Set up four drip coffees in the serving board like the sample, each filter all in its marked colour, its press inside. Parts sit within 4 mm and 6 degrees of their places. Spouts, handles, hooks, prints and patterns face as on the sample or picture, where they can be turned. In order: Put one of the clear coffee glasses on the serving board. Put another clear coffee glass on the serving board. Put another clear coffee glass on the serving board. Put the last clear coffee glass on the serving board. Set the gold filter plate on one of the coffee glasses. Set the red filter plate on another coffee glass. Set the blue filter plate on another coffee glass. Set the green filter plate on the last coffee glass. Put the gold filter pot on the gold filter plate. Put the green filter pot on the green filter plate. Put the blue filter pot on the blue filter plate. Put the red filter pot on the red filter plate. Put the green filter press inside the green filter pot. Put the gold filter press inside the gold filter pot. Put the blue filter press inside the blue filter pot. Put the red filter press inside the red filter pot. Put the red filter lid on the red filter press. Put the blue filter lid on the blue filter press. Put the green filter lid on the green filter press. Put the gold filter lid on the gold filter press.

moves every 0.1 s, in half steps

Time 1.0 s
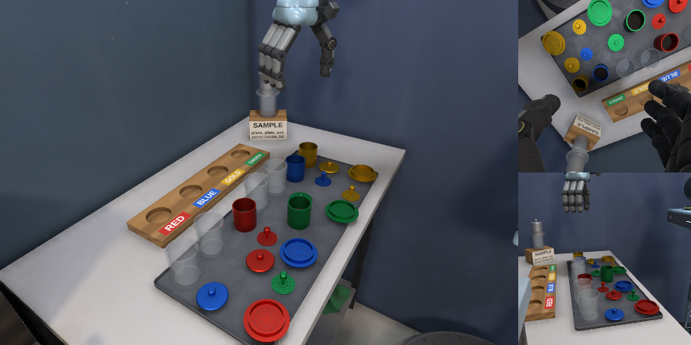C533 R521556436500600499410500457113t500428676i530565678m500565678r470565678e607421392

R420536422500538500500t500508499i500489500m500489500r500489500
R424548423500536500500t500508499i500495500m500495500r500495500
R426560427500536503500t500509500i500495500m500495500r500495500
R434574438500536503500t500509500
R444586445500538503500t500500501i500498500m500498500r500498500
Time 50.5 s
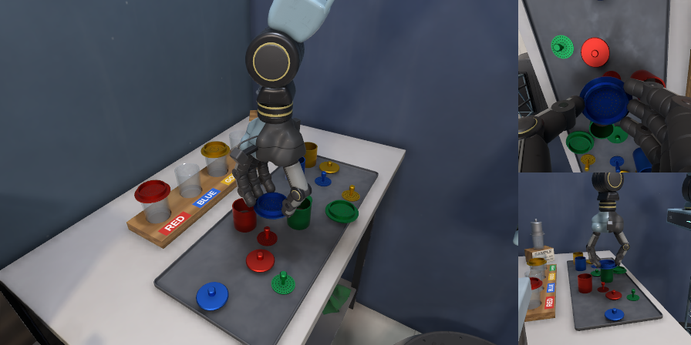C533 R506600380499600500429500570057t500461676i530533677m500542679r470535678e569434367

R410474574500490500500e478526545
R407482574500490500500e469534548
R407490577500492500500
R407494574501492501500t500510499
R409498573501492501500
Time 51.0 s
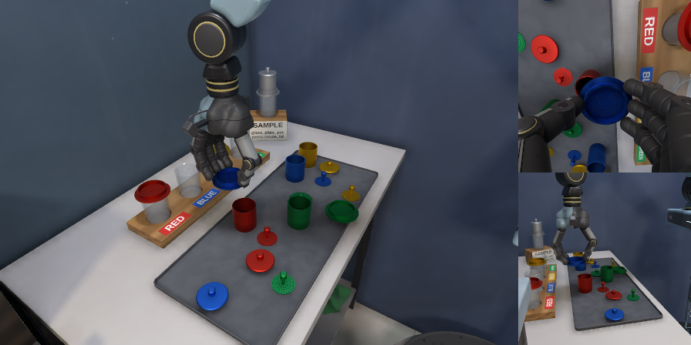C533 R481596400500600500423500564057t500460676i530533677m500541678r470535678e561443378

R409500576500490503500
R409500576500490503500
R409502573501492501500
R417504564501492501500
R430508554501494501500
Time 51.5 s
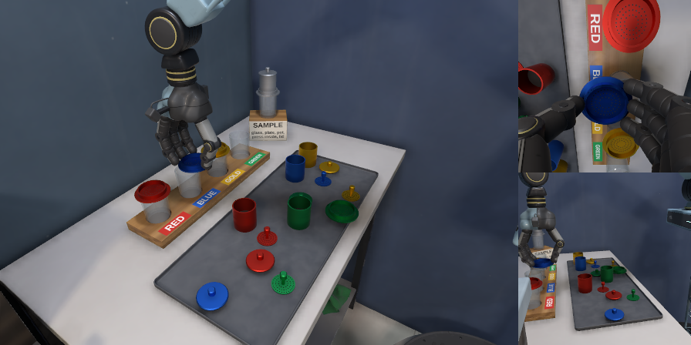C533 R459596417500600500418500558057t500460676i530533677m500542678r470535678e550458388

R454514539500494503500t500508498i500499500m500490499
R473516524r500498500
R489514509
hold
hold
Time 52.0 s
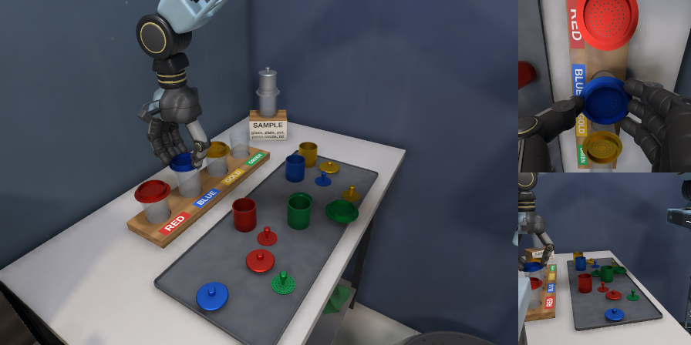C533 R454599422499600499417500556058t500461676i530533677m500542679r470535678e546465392

hold
hold
R501504499501500501500
R503508497
R504514496
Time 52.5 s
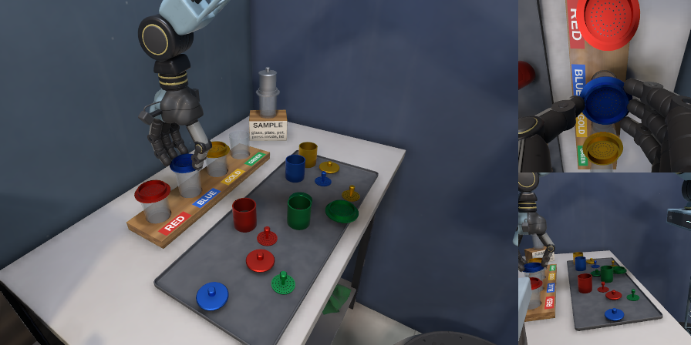C533 R454600421499600500417499556058t500461676i530533677m500542679r470535678e546465391

R501518499
R500518500
R500514500
hold
hold
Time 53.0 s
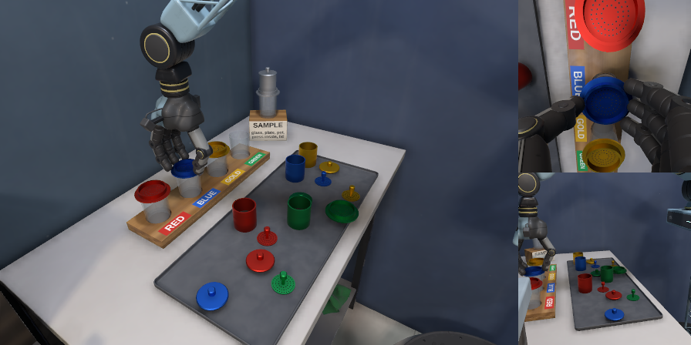C533 R454604421498600500417499556058t500461676i530533678m500542679r470535678e545467391

hold
hold
R501500501t500504499i500499500m500495499r500499499
R501502501t500501500i500500499m500499500r500500499
Rt500499500i500501500m500501500r500501500
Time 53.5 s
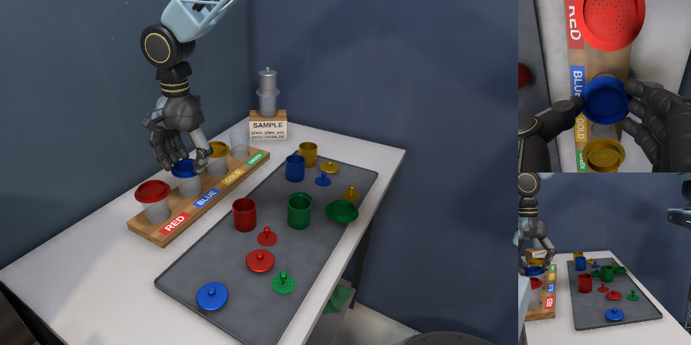C533 R454604421498600500417499556059t500460676i530534677m500543679r470535677e545467391

hold
Rt500499500i500502500m500501500r500502500
R500498500t500498500i500502500m500501500r500502500
R500480500t500494500i500506500m500505500r500506500
R507460499t500490500i500511500m500509499r500510500
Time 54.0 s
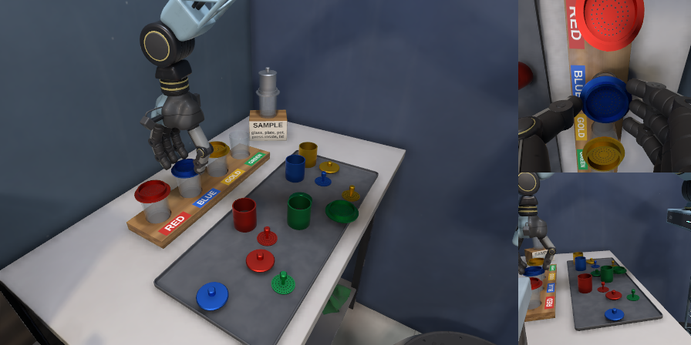C533 R454601421498600500417499556066t500456676i530538677m500546679r470540678e545466391

R535448493t500488500i500513501m500510500r500512501
R571456485t500489500i500514500m500510499r500512500
R599472479t500491500i500511500m500507500r500510500
R613488476m500503500r500506500
R619498476
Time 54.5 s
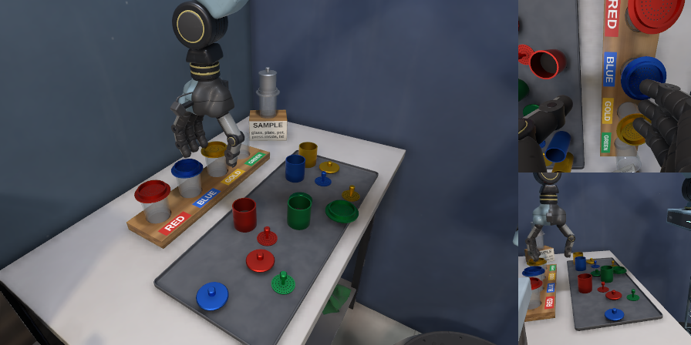C533 R475594417498600501417498556091t500443676i530555678m500558678r470555678e557450388

R619500476m500498500
R619498476
R617500475
R617500475
R616502476
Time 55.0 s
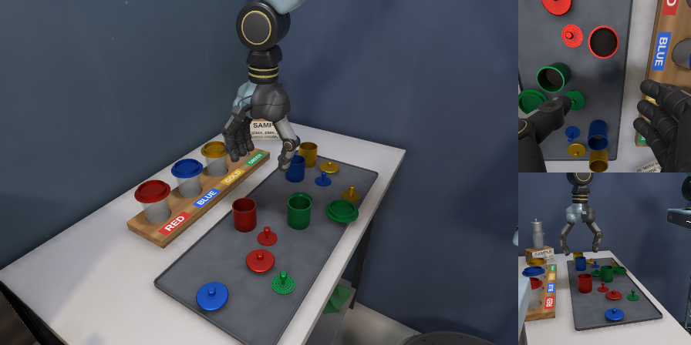C533 R504594411498600501417498556090t500443676i530555678m500556678r470555678e572436385

R617504478
R616510476
R616516476499500496500
R613526476
R609542478
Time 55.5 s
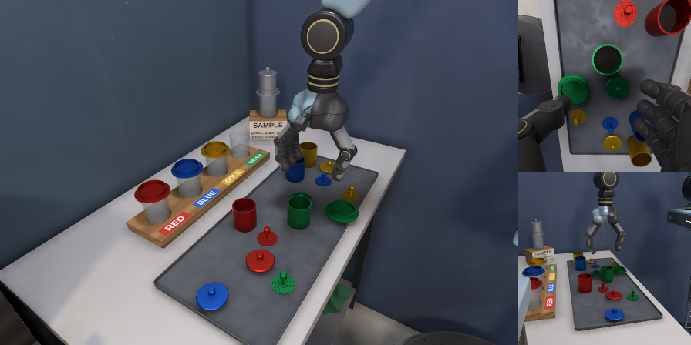C533 R533598405499600500417499556090t500443676i530555678m500556678r470555678e585428383

R599556479
R580570484
R558578487
R532572493
R514558497
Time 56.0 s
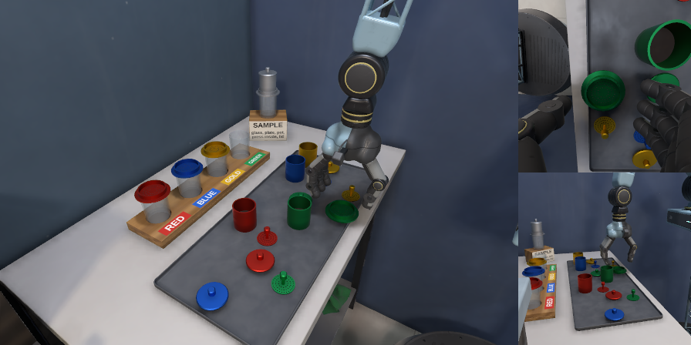C533 R549615402499600500417500556090t500443676i530555678m500556678r470555678e578433388

R503532500
hold
hold
hold
hold
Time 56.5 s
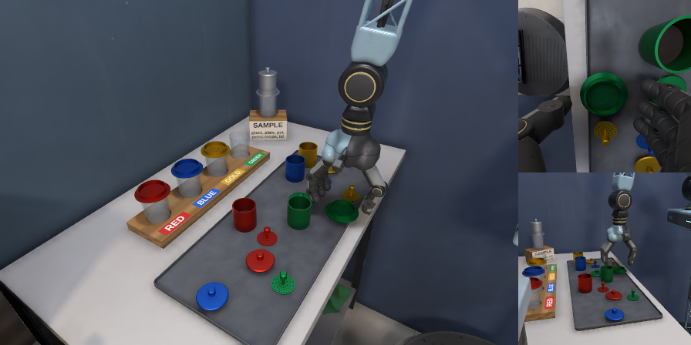C533 R549618402499600500417500556090t500443676i530555678m500556678r470555678e574436390

R503516500t500504500i500496500m500497500r500497500
R503530500t500507500i500492500m500493500r500493500
R501534499t500510500i500489500m500490500r500490500
R499524499t500511500i500489500m500489500r500489500
R501512499t500512500i500489500m500489500r500489500
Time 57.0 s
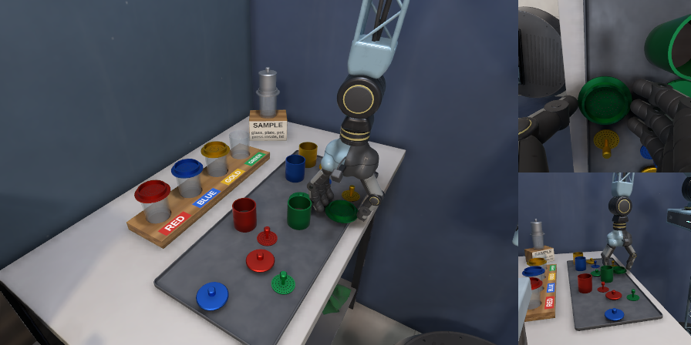C533 R549624401500600500417500556068t500453676i530543678m500545678r470544678e570440392

Rt500511500i500495500m500489500r500490500
Rt500502499i500501500m500499499r500500499
Rt500502499i500502500m500499499
R500502500t500506499i500496500m500496500r500498500
R500500500t500507499m500495500r500496500
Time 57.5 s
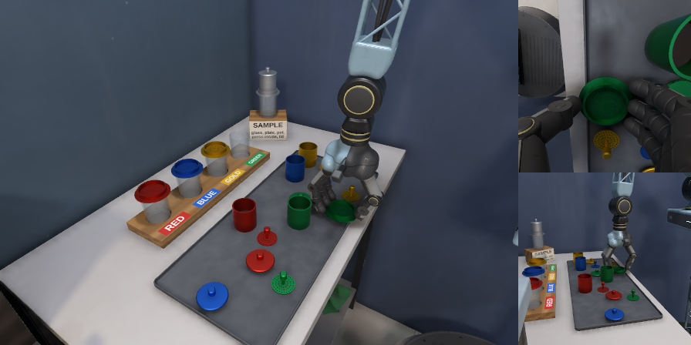C533 R549624402499600500417499556060t500458675i530539678m500541678r470539678e569441392

R500498500t500508499i500495500m500495500r500495500
Rt500508499i500496499m500494499
R500498500t500508499i500496499m500492499r500497499
R500496500t500509499m500491499r500497500
Rt500509499i500497500m500489499r500497500
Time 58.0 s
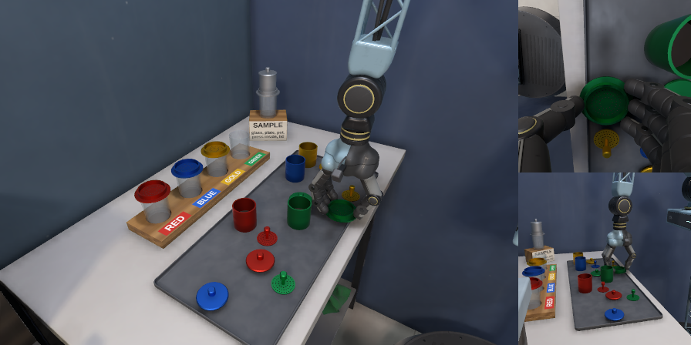C533 R549623402499600500417500556059t500460675i530534677m500543678r470535677e570440392

R500492500t500510498i500497500m500488499r500496500
R499476501t500511498m500487498r500495499
R499456504500498500500t500513498i500496500m500487498r500495499
R490432513t500512498
R478418526500496500500i500497499
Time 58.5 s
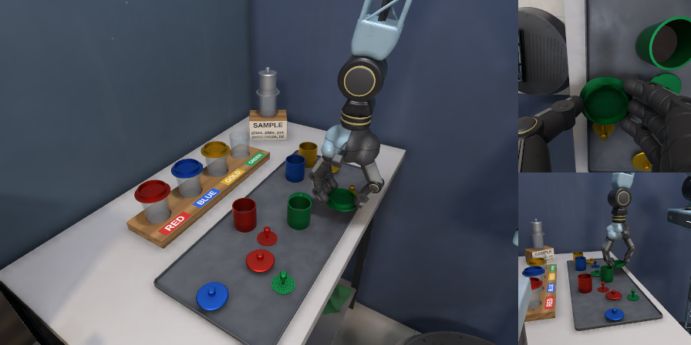C533 R548613403499600500417499555058t500460676i530533678m500542678r470535678e577434389

R458418543500496500500t500511498m500488498r500496499
R445428559500496500500t500510498i500498499
R430444571500496500500
R424458580499496499500
R422472583499496499500
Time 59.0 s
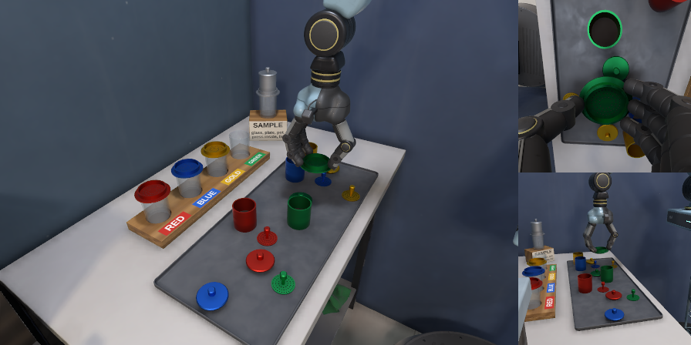C533 R532598419500600499415500552058t500460676i530533677m500542678r470535678e586429390

R420482584500496500500
R422490583501496501500
R422494583501496501500
R420498584501496501500
R419500586501496501500
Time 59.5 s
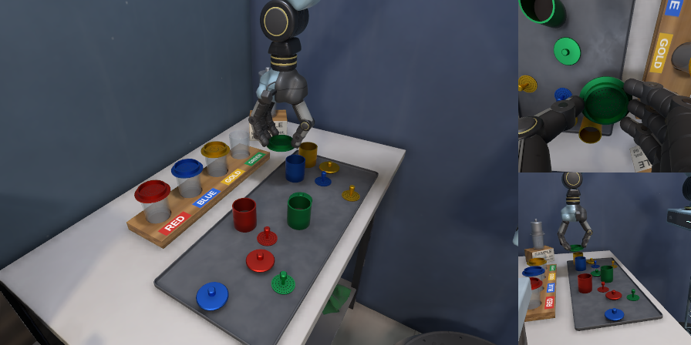C533 R514596438500600499413500549058t500460676i530533677m500542678r470535678e579438401

R420500584501496501500
R420500584501496501500
R420498584501496501500
R422500583501496501500
R429504573501496501500
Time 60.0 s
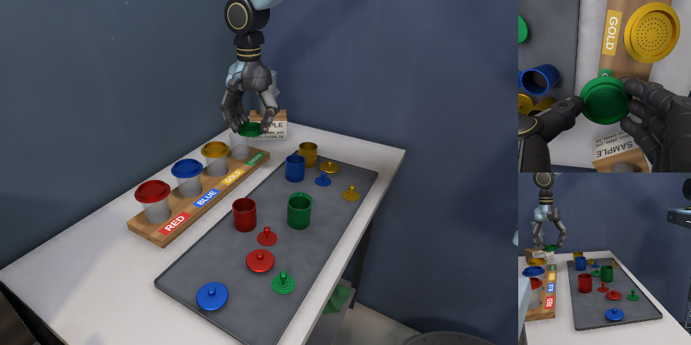C533 R492596461500600499411501546058t500460676i530533677m500542678r470535678e569452412

R441508560
R459514541501498501500
R476516524
R490514510
hold
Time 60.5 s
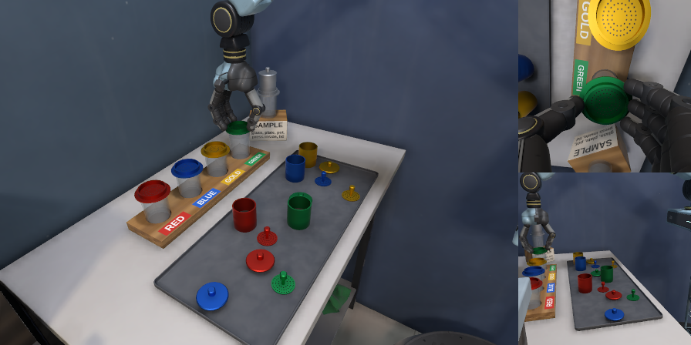C533 R484599469500600500411500545058t500460676i530533677m500542678r470535678e563462417

hold
hold
hold
R501504499500500503500
R503508497
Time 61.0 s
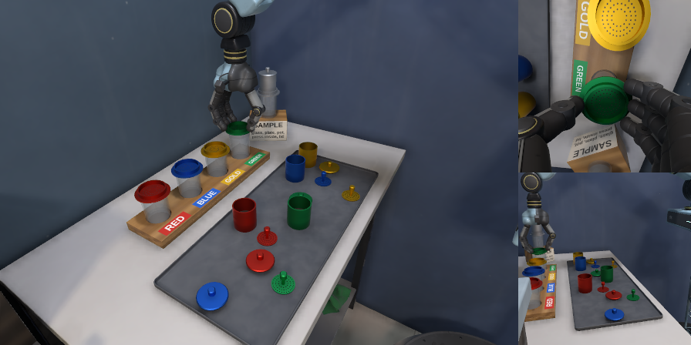C533 R485600468499600500411499545058t500460676i530533677m500542678r470535678e563462417

R503514497500500503500
R501518499
R500518500
R501514501
R500506500
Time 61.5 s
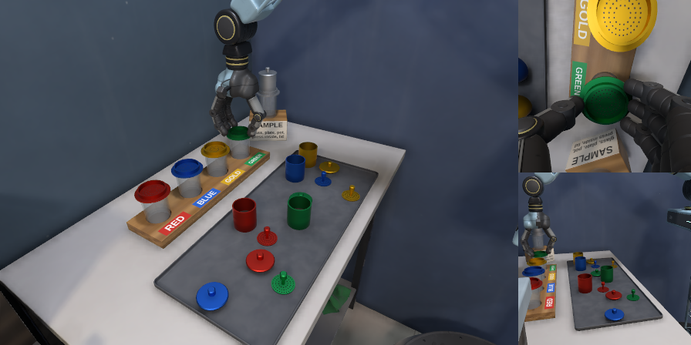C533 R485604468498600500411498545058t500460676i530533677m500542678r470535678e563463418

hold
hold
hold
R500502500t500505499i500499500m500494499r500498500
Rt500499500i500500501m500499500r500499500
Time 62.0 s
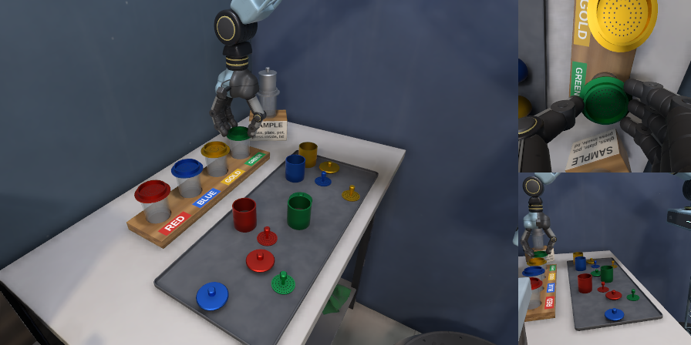C533 R485604468498600500411498545059t500460676i530533677m500543678r470535678e563463418

Ri500501500m500501500r500501500
hold
Rt500499500i500502500m500501500r500502500
R500500500t500498500i500502500m500501500r500502500
R504484499500498500500t500494500i500506500m500505500r500506500
